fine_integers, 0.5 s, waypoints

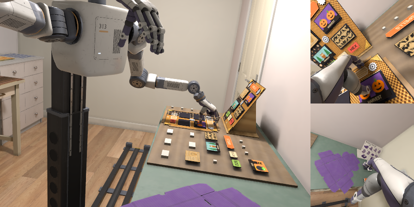R 477 -262 478, 0 0 -100, 100 0 0, 96, tips 15 -12 123, 21 106 124, 4 106 125, -13 107 122, -28 104 102. L 347 621 36, 2 1 -100, -89 -45 -3, 65, tips 15 -6 124, 24 -86 125, 6 -86 126, -10 -40 66, -21 -39 59. Base. Camera 884 -794 517, -52 81 -26, 82 56 10
47716,-26207,47824,-22222,-22188,-25,9600,1496,-1207,12305,2111,10566,12424,396,10633,12532,-1254,10669,12162,-2815,10436,10222,34674,62096,3564,-26596,16283,-194,6532,1488,-585,12412,2414,-8629,12530,615,-8606,12564,-964,-4015,6602,-2096,-3877,5918,0,0,0

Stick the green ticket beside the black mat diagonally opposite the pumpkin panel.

47808,-26059,47847,-22225,-22190,-16,9600,1492,-1200,12307,2112,10562,12425,393,10631,12533,-1256,10666,12164,-2816,10434,10224,37583,58367,5929,-26735,16375,-108,3810,1490,-1745,12425,2401,-7428,12547,612,-7461,12559,-1064,-4015,6602,-2096,-3877,6018,-1,16,-1
